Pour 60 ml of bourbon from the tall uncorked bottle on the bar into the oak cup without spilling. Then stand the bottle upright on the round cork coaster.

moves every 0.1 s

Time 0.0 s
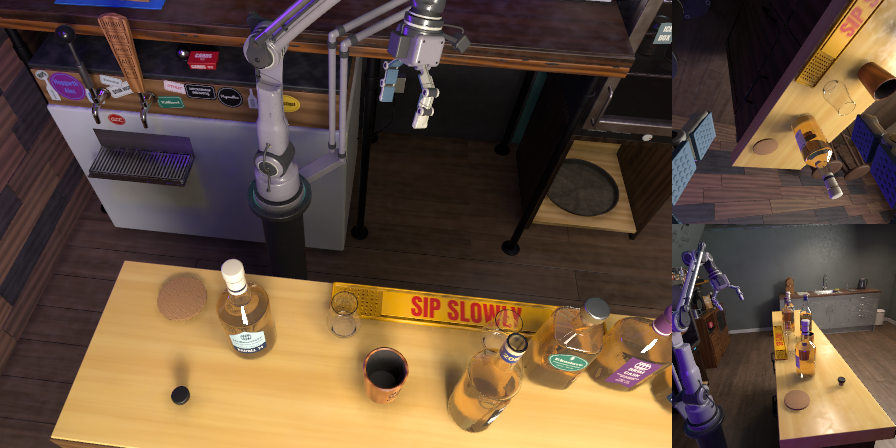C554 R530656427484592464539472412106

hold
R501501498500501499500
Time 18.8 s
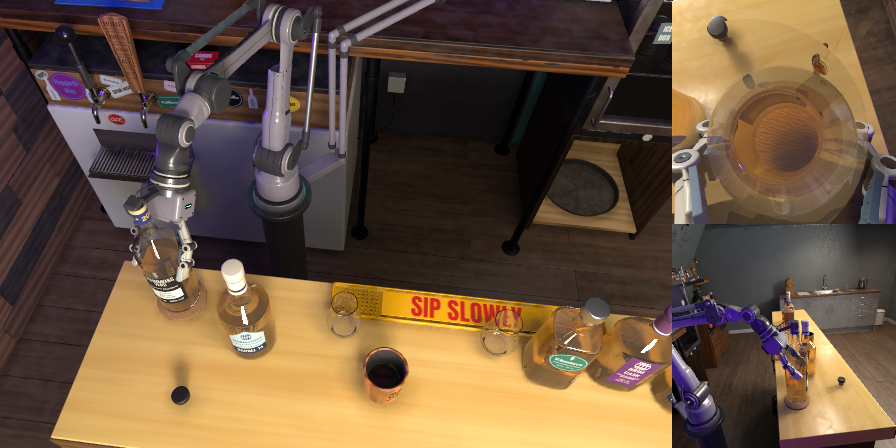C554 R425693373480580443408503538075

hold
R500499500
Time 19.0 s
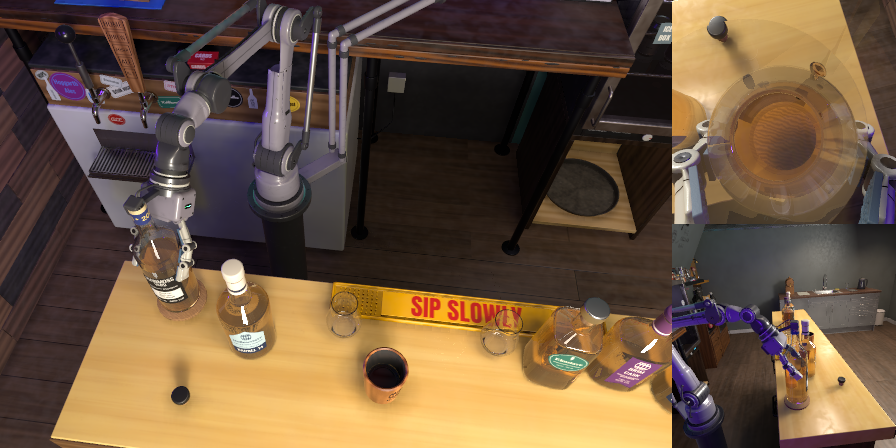C554 R425693373480580443408503538075

R500501500
R500502501
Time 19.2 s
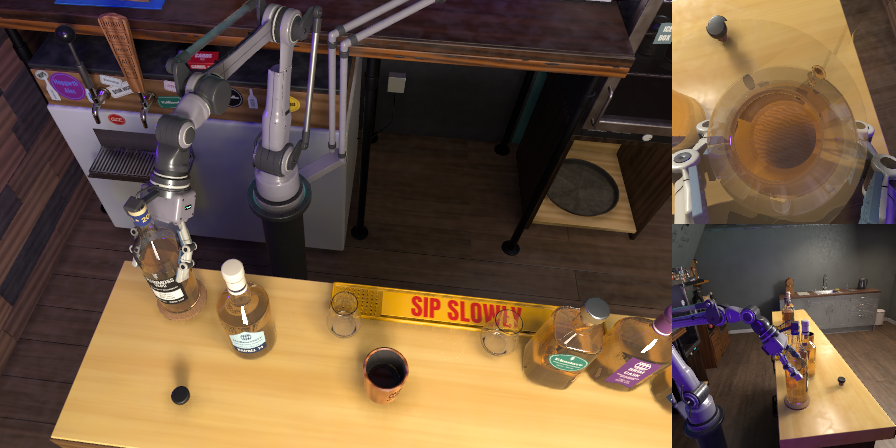C554 R425693372479580443408503538075

R500502501
R500501501
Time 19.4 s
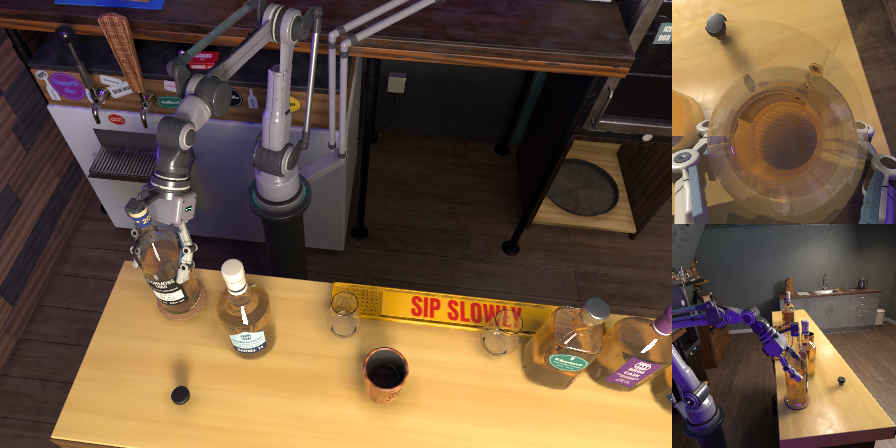C554 R425694372480580443408503538075

R500501501
R501502501
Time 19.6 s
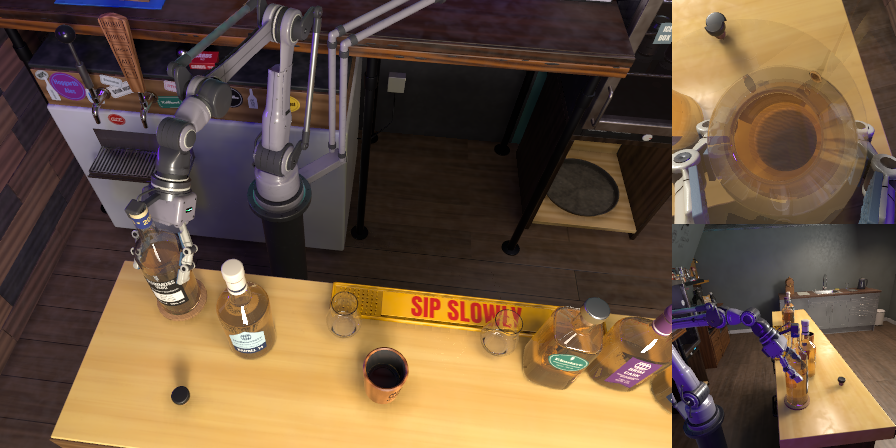C554 R425695372480580443408503538075

R500497501
hold
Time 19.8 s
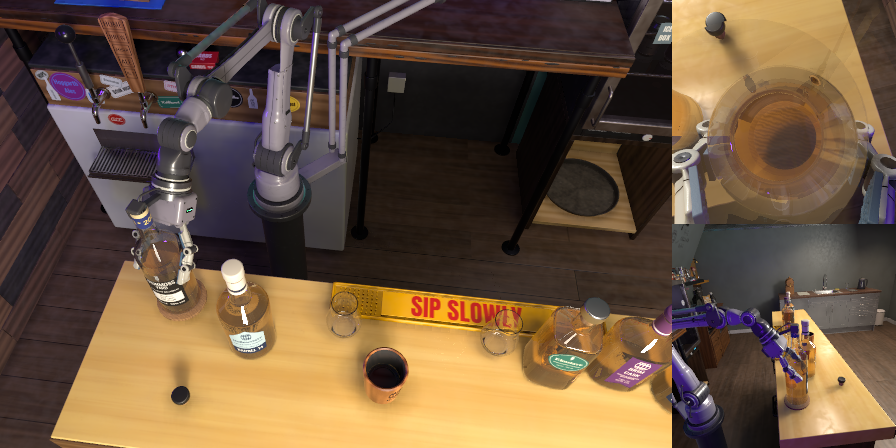C554 R425695373479579443408503538075

R500498500
hold
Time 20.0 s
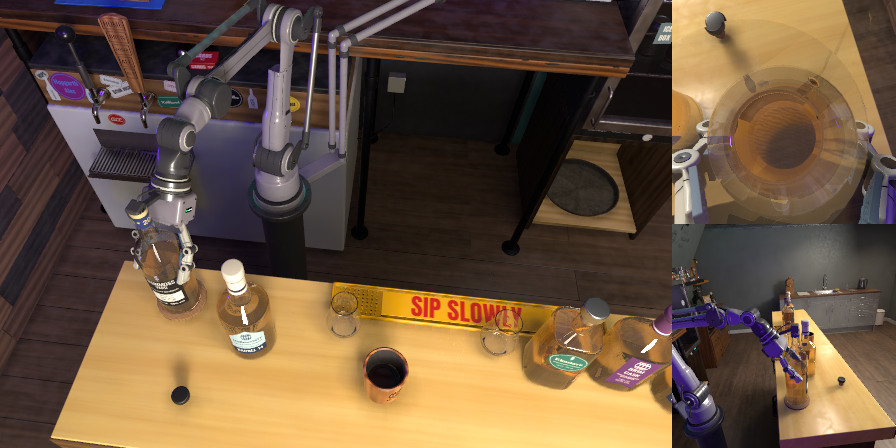C554 R425695373480580443408503538075

hold
hold
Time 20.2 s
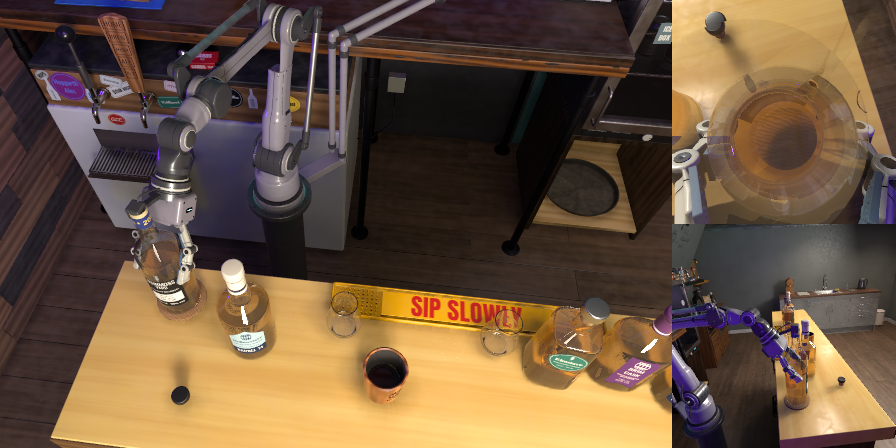C554 R425695372479580443408503538075

R500498500500500500530
R500500500
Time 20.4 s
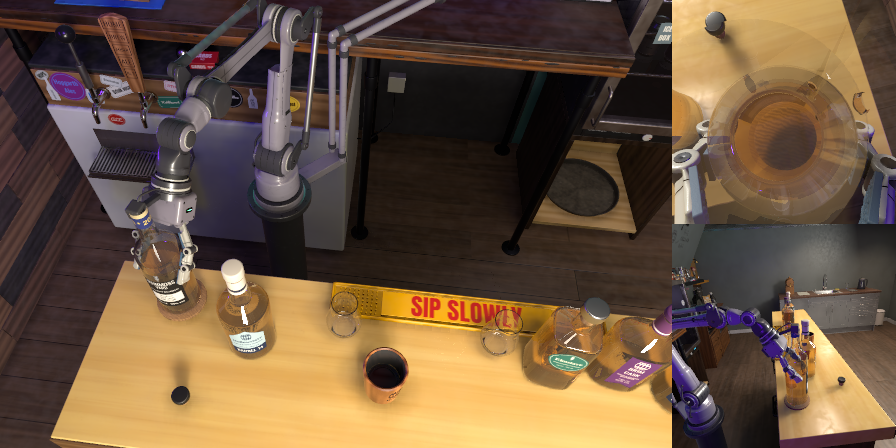C554 R425695372479580443408503538076

hold
hold
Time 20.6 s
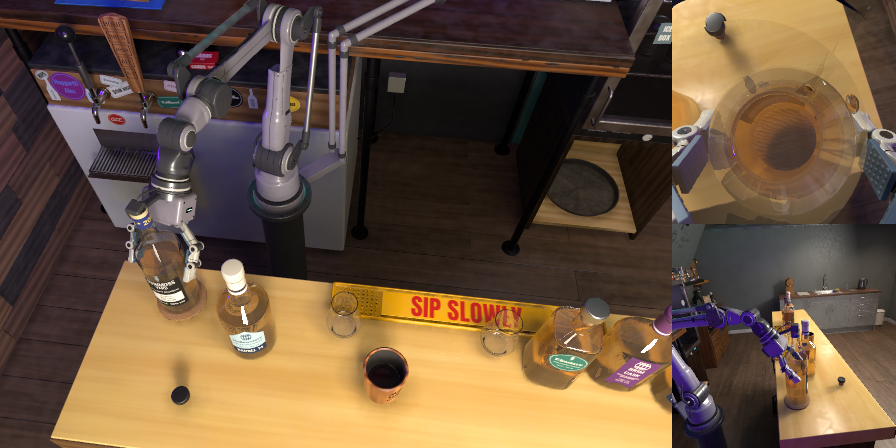C554 R425695372479579443408503538105

hold
R501498501
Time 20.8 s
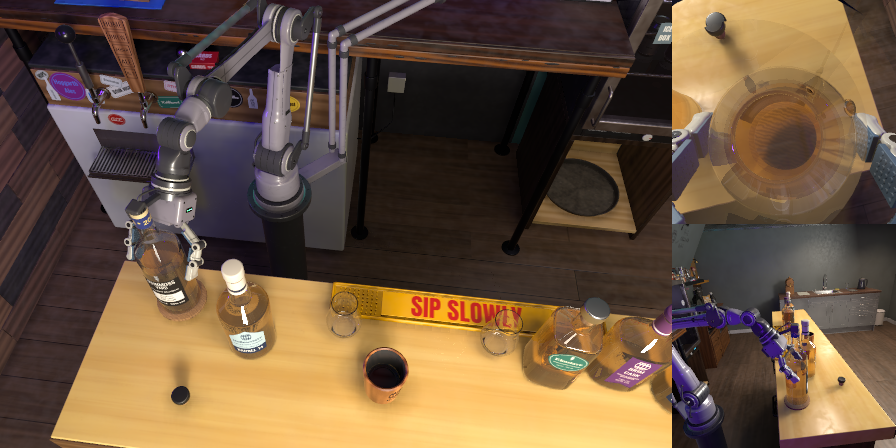C554 R425695372479579443408503538105

R502495504
R504489509
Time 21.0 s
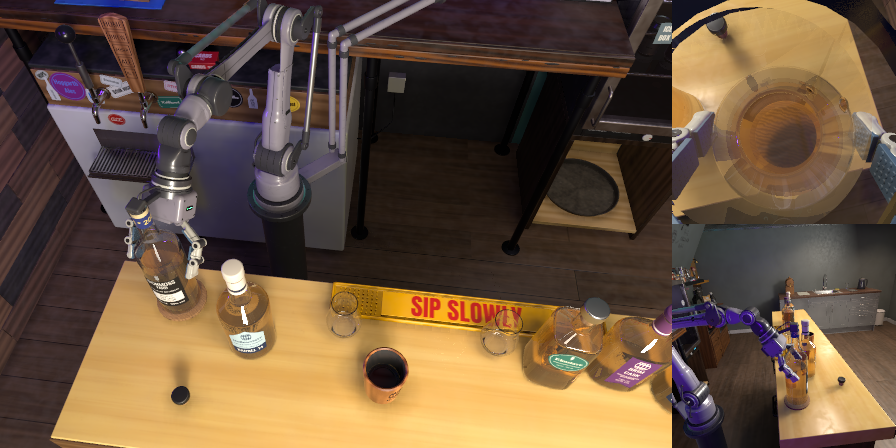C554 R426694373479580443408503538105

R505481513
R507474518
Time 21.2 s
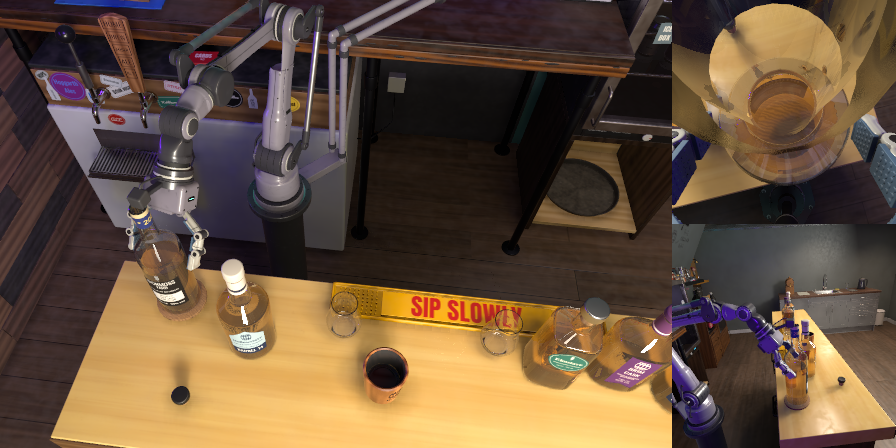C554 R427690376479580443408503538105

R509468523
R510465524
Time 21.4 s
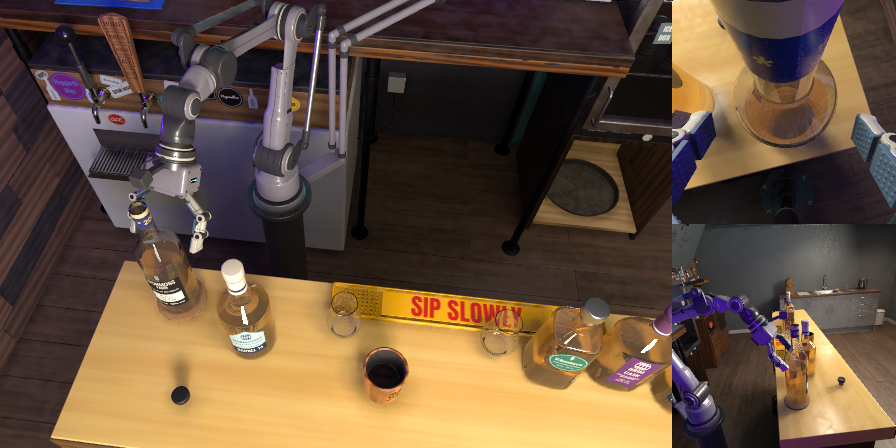C554 R429683381479580443408503538105

R510465524
R508471520
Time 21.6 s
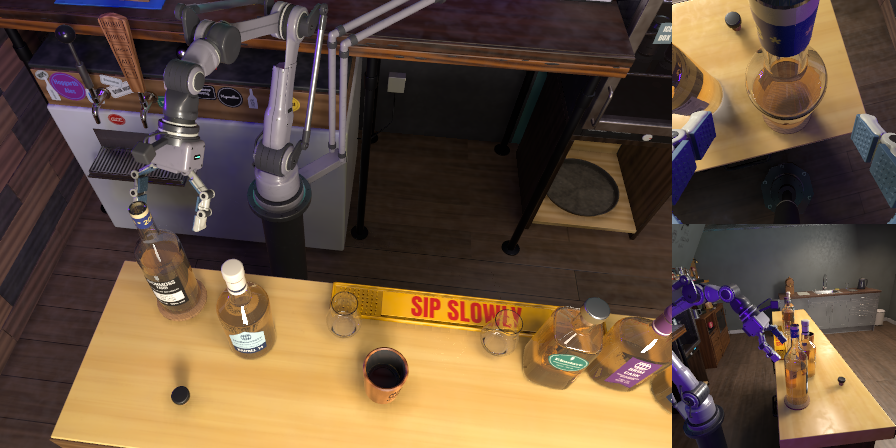C554 R431675387479580443408503538105

R506480514
R503490508
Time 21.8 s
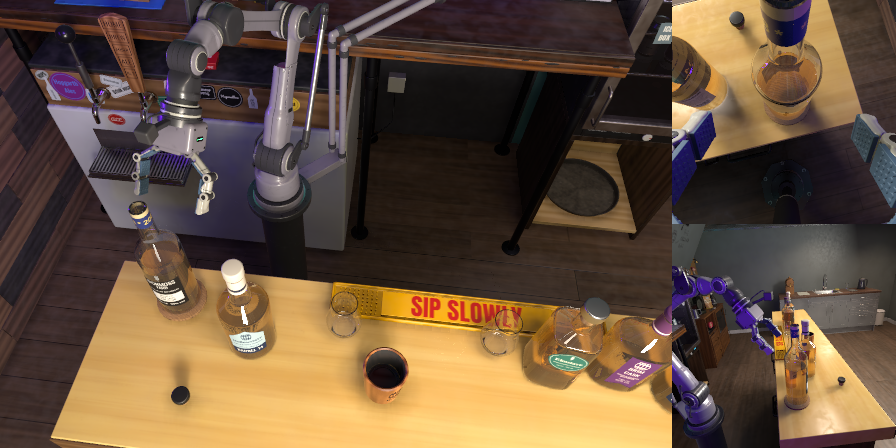C554 R433670390479580443408503538105

R501497503
hold
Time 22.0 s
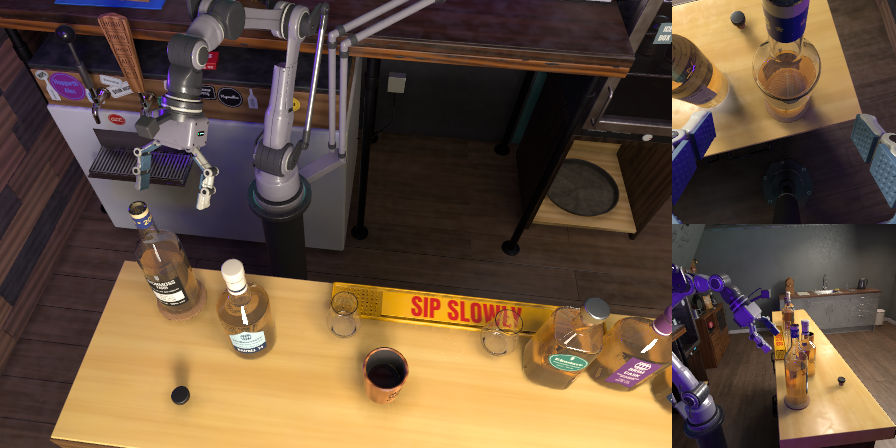C554 R433669391479580443408503538105

R500500499
hold
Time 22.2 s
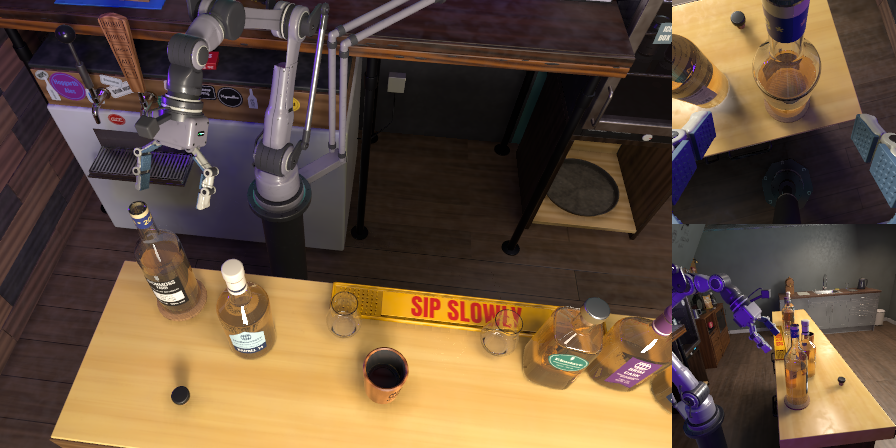C554 R433669391479580443408503538105

hold
hold
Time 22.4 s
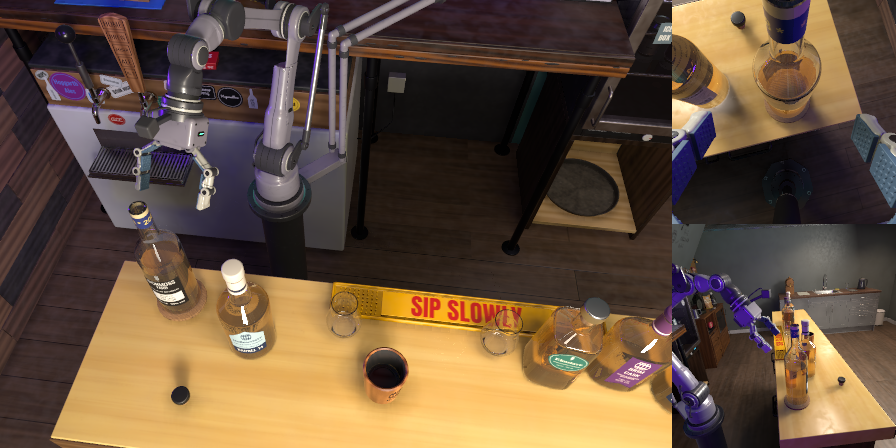C554 R433669391479580443408503538105

hold
hold
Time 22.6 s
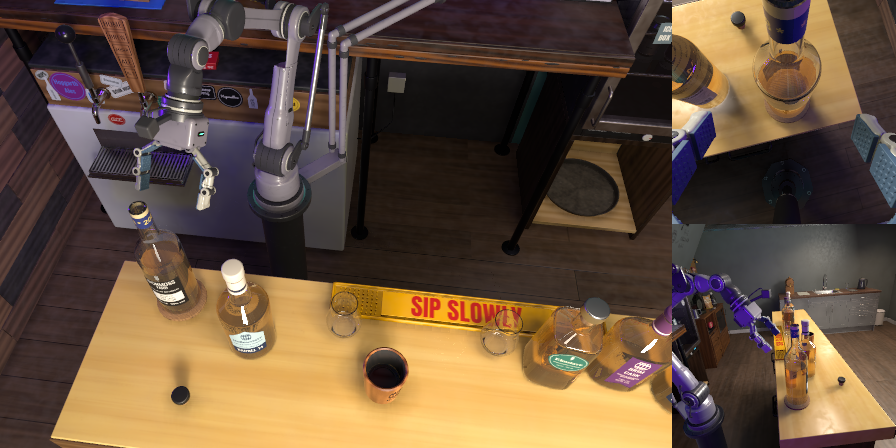C554 R433669391479580443408503538105

hold
hold
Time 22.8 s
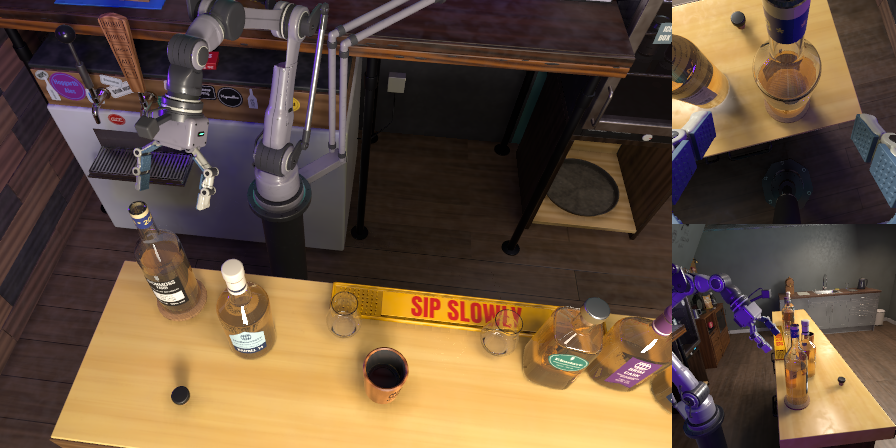C554 R433669391479580443408503538105

hold
hold
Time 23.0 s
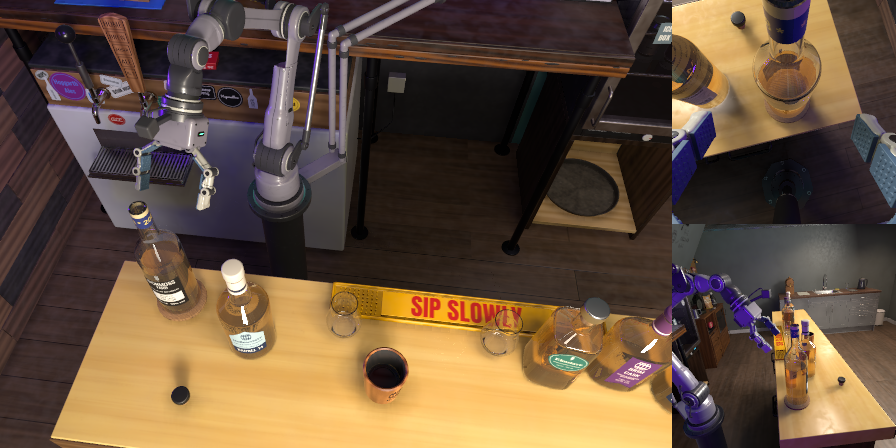C554 R433669391479580443408503538105

hold
hold
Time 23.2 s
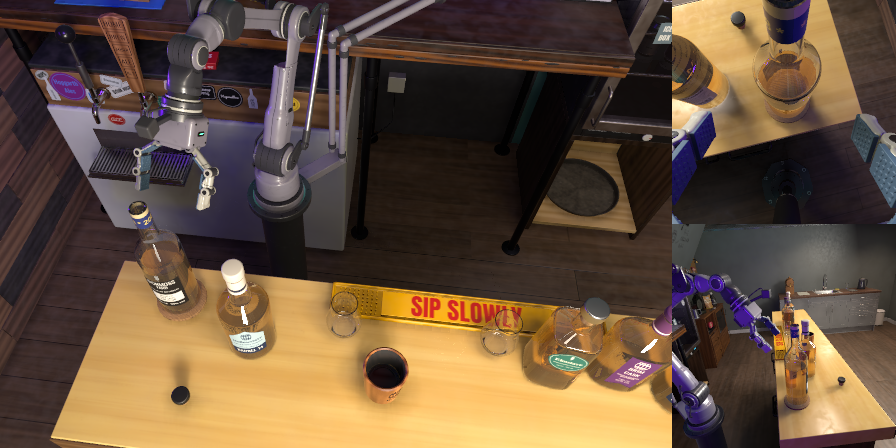C554 R433669391479580443408503538105

hold
hold
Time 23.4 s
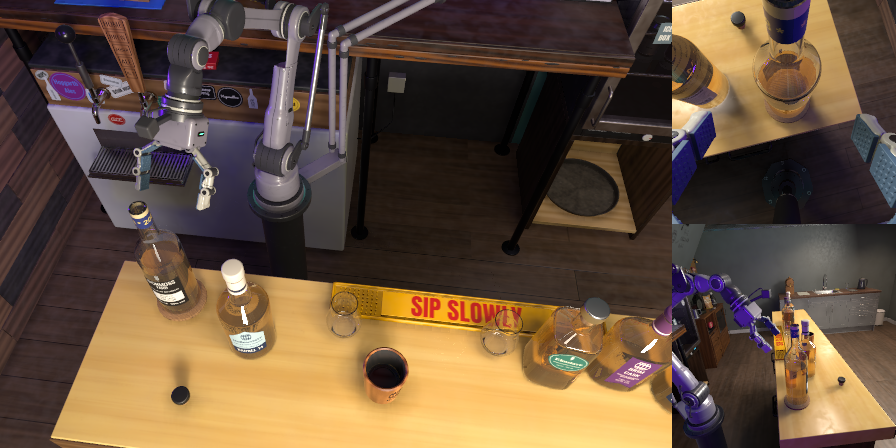C554 R433669391479580443408503538105

done
